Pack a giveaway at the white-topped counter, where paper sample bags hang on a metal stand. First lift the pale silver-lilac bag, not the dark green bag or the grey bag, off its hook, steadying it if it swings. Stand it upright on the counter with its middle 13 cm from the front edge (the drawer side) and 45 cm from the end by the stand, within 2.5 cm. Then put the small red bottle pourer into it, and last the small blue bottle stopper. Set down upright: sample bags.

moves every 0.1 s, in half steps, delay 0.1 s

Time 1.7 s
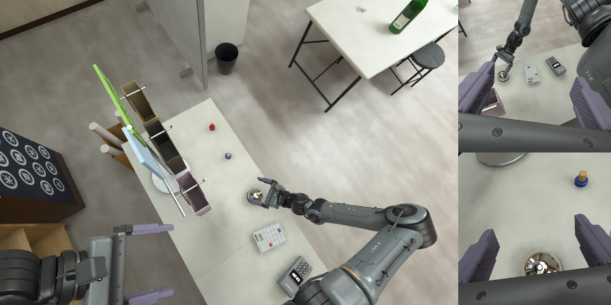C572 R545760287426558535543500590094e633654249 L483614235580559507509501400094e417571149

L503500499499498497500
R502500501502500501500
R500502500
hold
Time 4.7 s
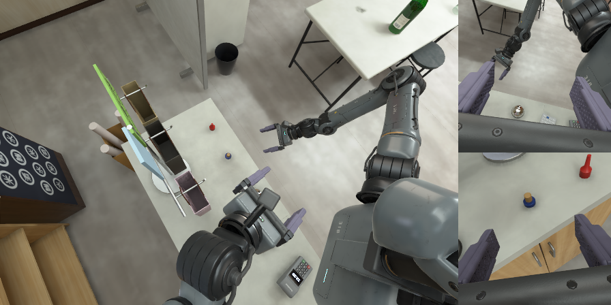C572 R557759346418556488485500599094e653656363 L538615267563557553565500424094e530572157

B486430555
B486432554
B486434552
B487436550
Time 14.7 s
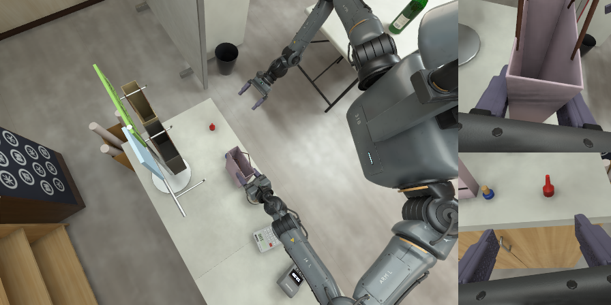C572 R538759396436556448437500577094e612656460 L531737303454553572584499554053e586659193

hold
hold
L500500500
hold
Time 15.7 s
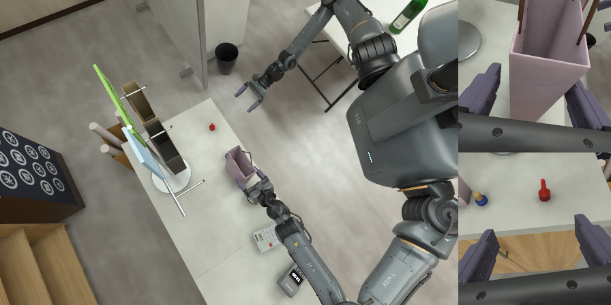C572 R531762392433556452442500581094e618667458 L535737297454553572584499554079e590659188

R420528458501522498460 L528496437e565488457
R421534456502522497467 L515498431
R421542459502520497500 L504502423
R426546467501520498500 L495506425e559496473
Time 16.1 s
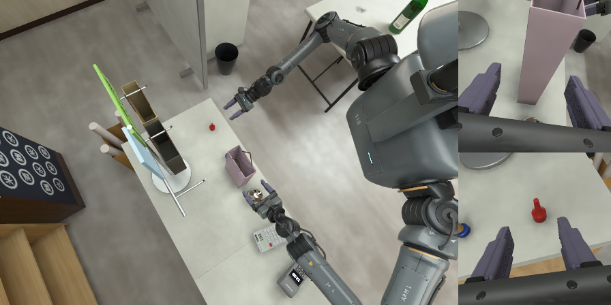C572 R514769382427558464456500590048e618692447 L541736283454553571584499554085e605657179

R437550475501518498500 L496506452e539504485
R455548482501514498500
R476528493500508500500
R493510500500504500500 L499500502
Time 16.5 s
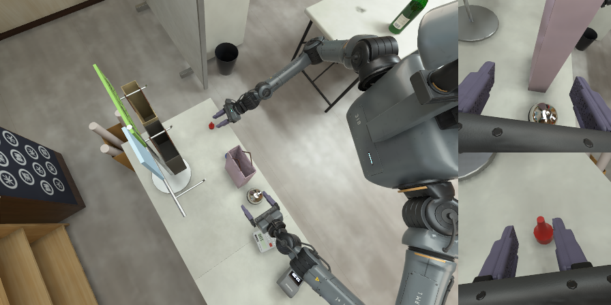C572 R500780375424559473467500595044e611707432 L541737272454553572584499554093e613656175

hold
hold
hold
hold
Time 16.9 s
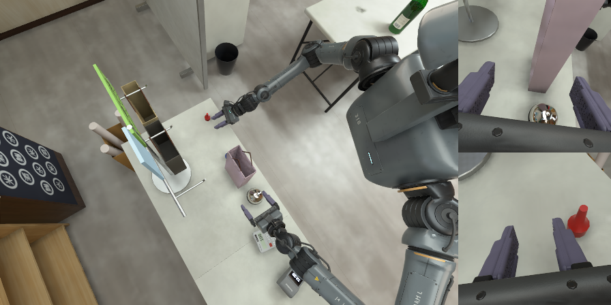C572 R499781375423559475469500595044e611708431 L541737272454553572584499554093e613656176

R502482537
R499468569
R482476584
R464496575
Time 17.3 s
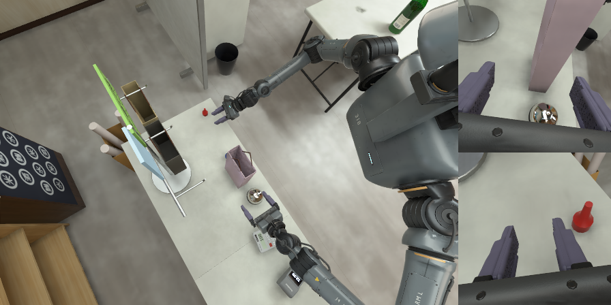C572 R499778380423559475469500595044e611704436 L541737272454553571584499554093e613656176

R454514551500500500500
R457526531
R475520512
R493508503
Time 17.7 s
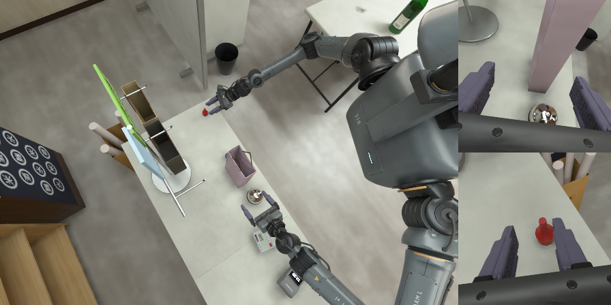C572 R491779394423559475469500595044e606702436 L541737273454553572584499554093e613656176

hold
hold
R488508499
R477518499500500500480
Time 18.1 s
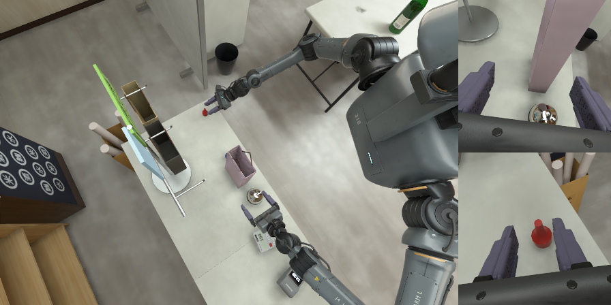C572 R489781395423559475469500595044e605703435 L541737273454553572584499554093e613656176

R471520497
R474518499
R484510502
R496504499
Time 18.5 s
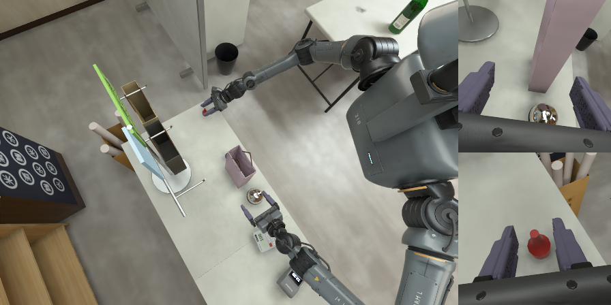C572 R484784395423559475469500595044e600706430 L541737272454553572584499554093e613656176

hold
R500500500502500501485
hold
hold
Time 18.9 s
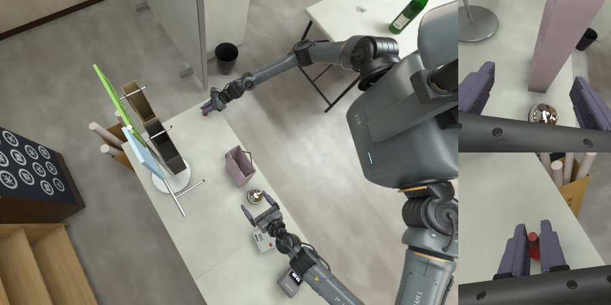C572 R483785395423559475469500595013e600706429 L541737273454553572584499554093e613656176

hold
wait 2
R507464483500486500500
R515428464501472498500
R518414455501464498500
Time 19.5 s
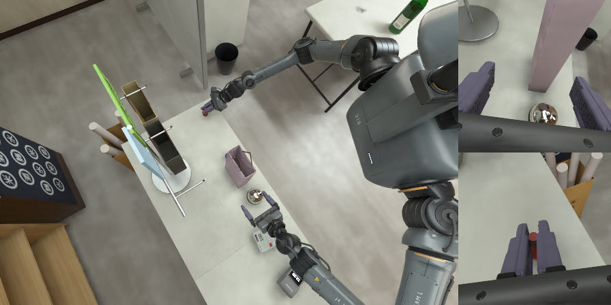C572 R484780392425559470463499593012e600704432 L541737272454553572584499554093e613656176

R522414445498462499500
R526414440498462499500e494458534
R527414441500462500500
R527416441500462500500
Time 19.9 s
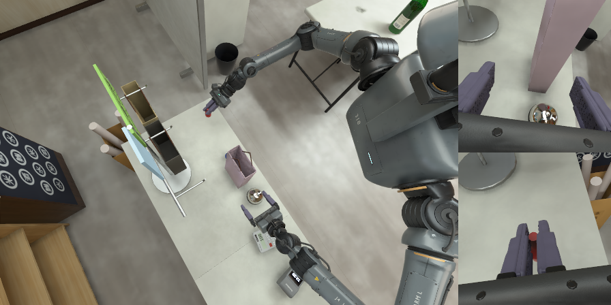C572 R488763382434559453442499581012e599694441 L541737273454553572584499554093e613656176

R527416439498460499500
R528418437498460499500
R531418436501462498500
R531420436501462498500
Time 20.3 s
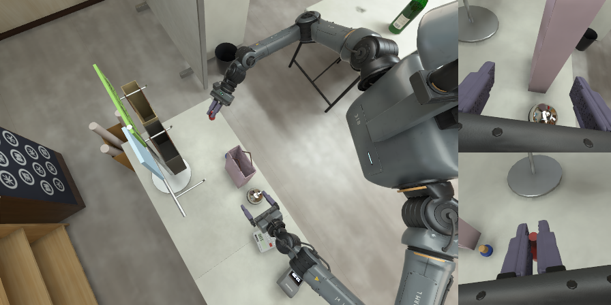C572 R495743367453559435419499559012e595686445 L541737273454553572584499554093e613656176

R531422436500462500500
R532422435498462499500
R535424434498462499500
R534426431500462500500
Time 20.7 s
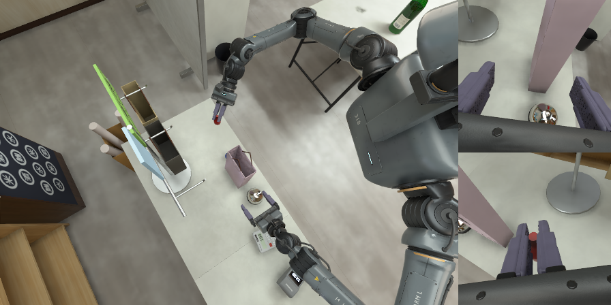C572 R502728355470560426407500537012e587681444 L541737273454553572584499554093e613656176

R534430431501462498500
R536432428501462498500
R537438426500462500500
R541448421498462499500
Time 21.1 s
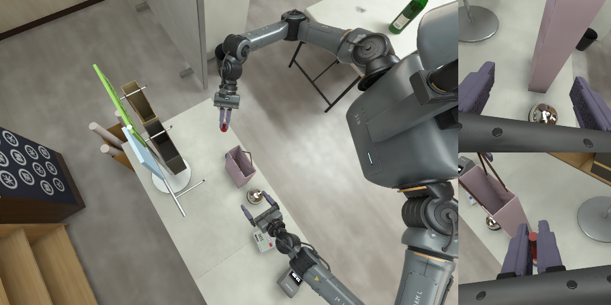C572 R511711338495560420400500506012e575679437 L541737273454553572584499554093e613656176

R544460416498464499500e439480451
R544484416500464500500e444470455
R539504427500468500500e452480453
R525508456500482500500
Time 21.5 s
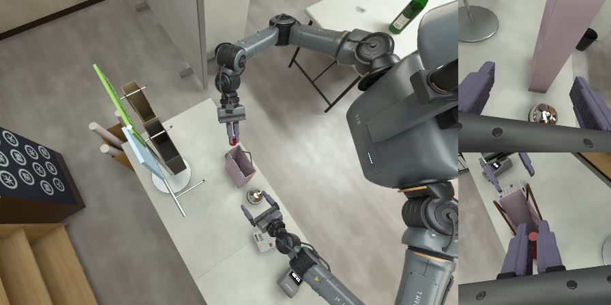C572 R520705321517560422402500478012e562674427 L541737273454553572584499554093e613656176

R509504487500494500500
hold
hold
R506516492503500499500
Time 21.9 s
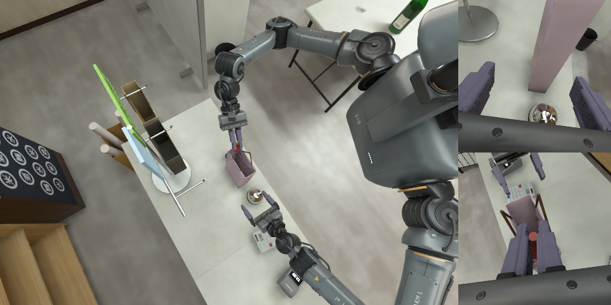C572 R522706317522560423404500473012e559674423 L541737273454553572584499554093e613656176

R510532485504500501500
R509540487503500502500
R503542495
R500542500502500501500
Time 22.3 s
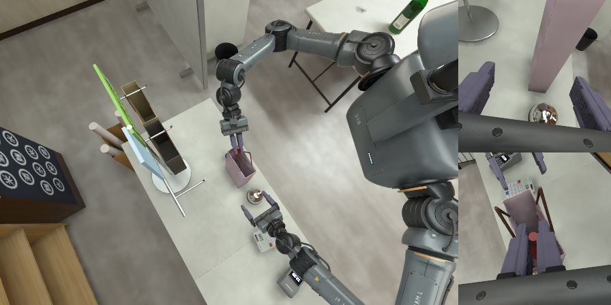C572 R524712315522562424404500473012e559676421 L541737272454553572584499554093e613656176

R500540500503500499510
R500526500503500499505
hold
hold
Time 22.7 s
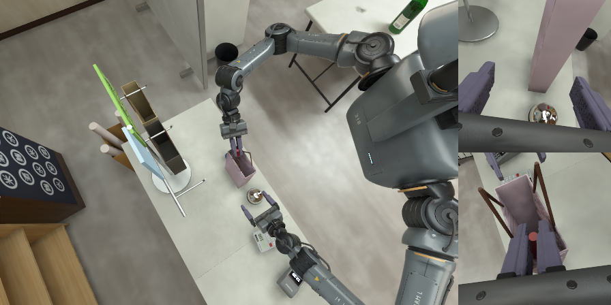C572 R524719315522563425404501472012e560678420 L541737272454553572584499554093e613656176

hold
hold
hold
hold
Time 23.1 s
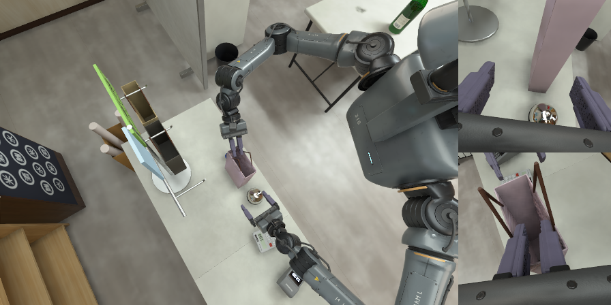C572 R524719315522563425404500472017e560678421 L541737273454553572584499554093e613656176

R497468515497500501500
R494442534496504499500
R494452563497516501500
R499486584497530501519
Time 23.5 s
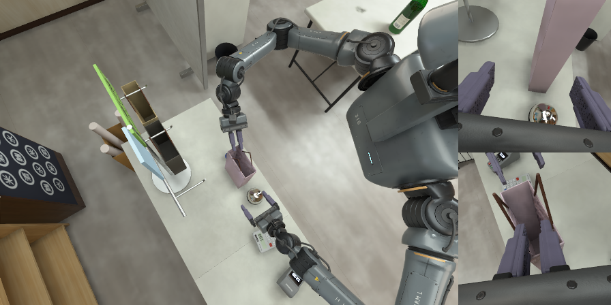C572 R523711320519561424403500475017e561676424 L540737272454553572584499554093e613656176

R504528584498536499500
R504562573498536499500
R503586553497538501500
R503600538499538502500
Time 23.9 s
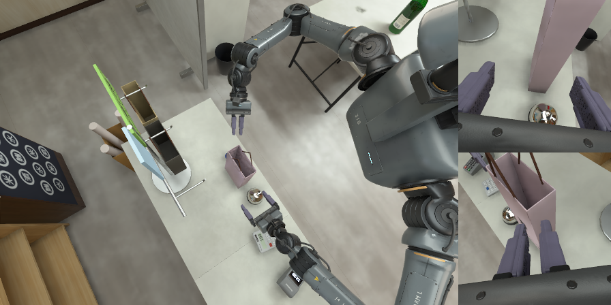C572 R523719337498561421400500502020e578675441 L541737273454553572584499554093e613656176

R502604526499538502500
R502606516499538502500
R500608507498536499500
R498608499498536499500
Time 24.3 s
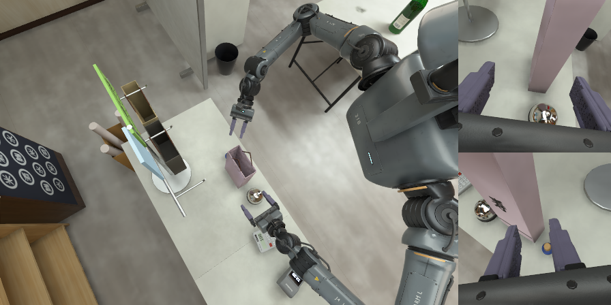C572 R524742342476560424405499530036e591679447 L541737273454553572584499554093e613656176

R497606493499538502500
R498608489499538502500
R496608485499538502500
R493606481500538500500
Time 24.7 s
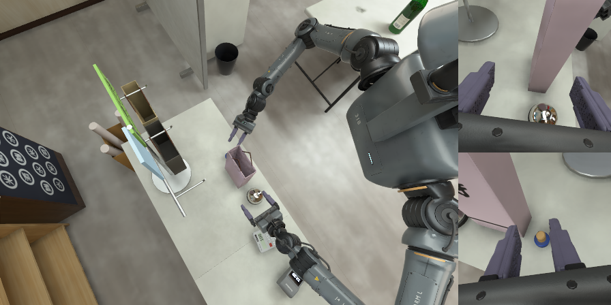C572 R523765341456559433416500555036e598692442 L541737273454553572584499554093e613656176

R491594477500534500500
R488576478499528502500
R493544486500516500500
hold
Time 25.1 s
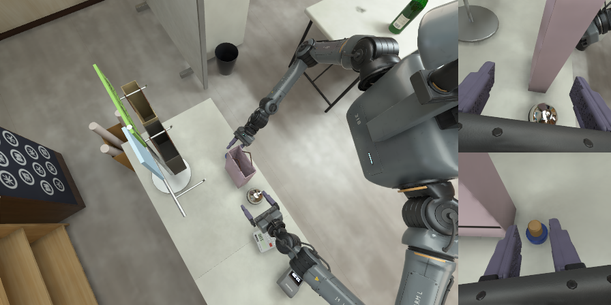C572 R521784337441559444431500573036e603707430 L541737272454553571584499554093e613656176

R497500501
hold
hold
hold
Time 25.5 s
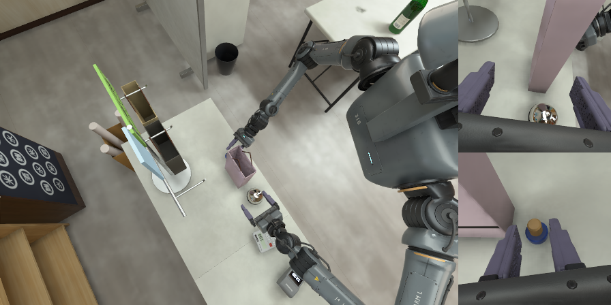C572 R521785337441559445432500573036e603708428 L541737272454553572584499554093e613656176

R498500499
hold
hold
hold
R491508492
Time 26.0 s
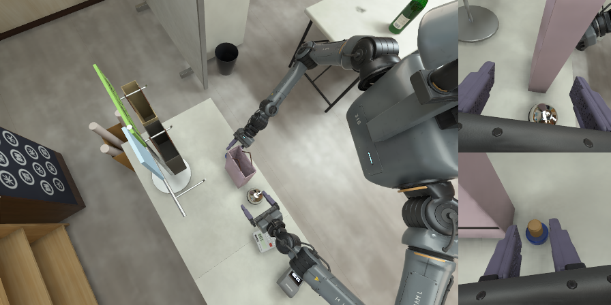C572 R521785337441559445432500573036e603708428 L541737273454553572584499554093e613656176

R484514484499500502494
R479516481
R481518485
R488510489
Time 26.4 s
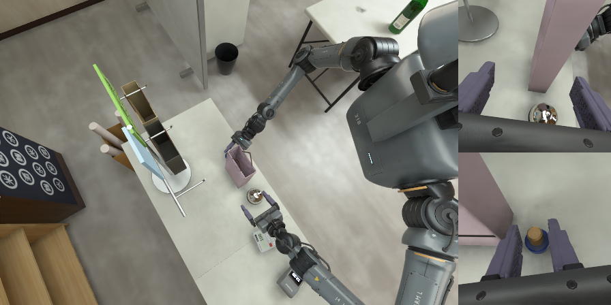C572 R518787334441558444432500573034e602711425 L541737272454553572584499554093e613656176

hold
hold
R502500501500500500485
hold
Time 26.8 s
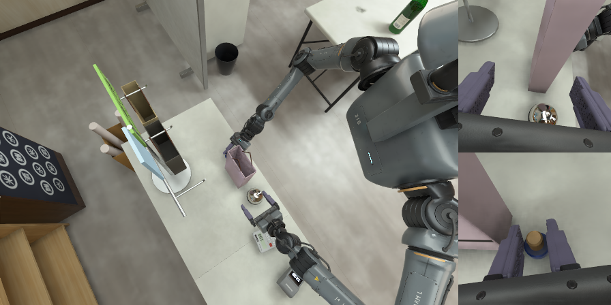C572 R516788333441558445432500573030e601712422 L541737273454553572584499554093e613656176

R500500500
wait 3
R494460506502490501500
R489420512502478501500
R481400521501472498500
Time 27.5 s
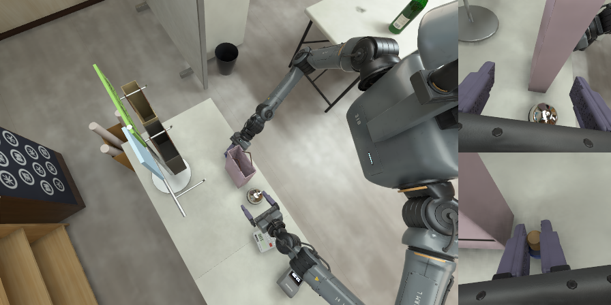C572 R516786332442558443430500571018e600710425 L541737272454553571584499554093e613656176

R484398520501470498500
R485398519500468500500
R485398519500468500500
R483396518501468498500
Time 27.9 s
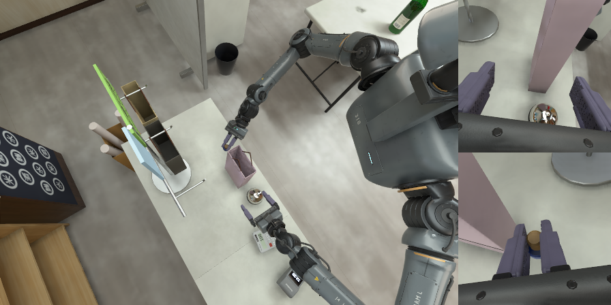C572 R513764337456559432416499554018e592696436 L541737272454553572584499554093e613656176

R487396515501466498500
R488394514500466500500
R489394509501466498500
R493394503501466498500
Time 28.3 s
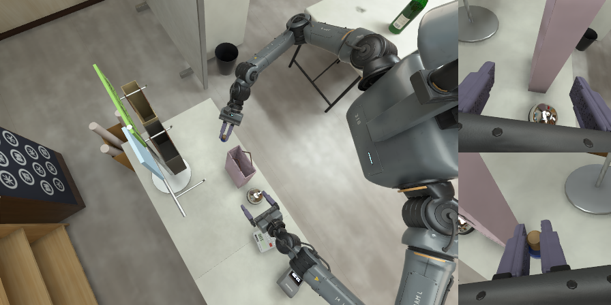C572 R510741340474559424405499532018e584684441 L541737273454553572584499554093e613656176

R497392493500466500500
R508398477500464500500
R518408459501464498500
R534436436501464498500
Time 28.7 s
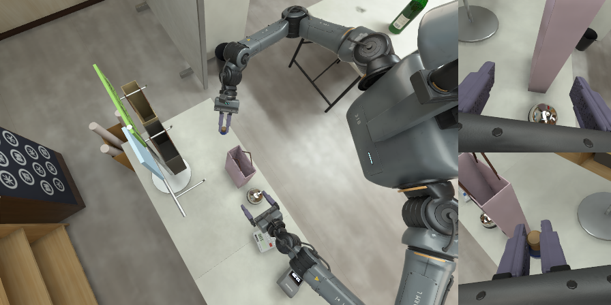C572 R509721340491560420401499510018e574675438 L541737273454553572584499554093e613656176

R546464418501464498500
R551490414501466498500
R545504426500472500500
R528506459498484499500
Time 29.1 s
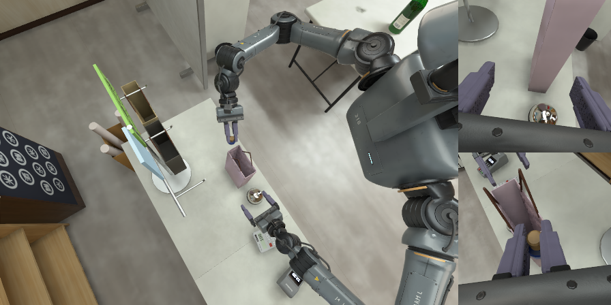C572 R519709323516561422402500480018e562674427 L541737272454553572584499554093e613656176

R510502485
R500500500500498500500
hold
hold
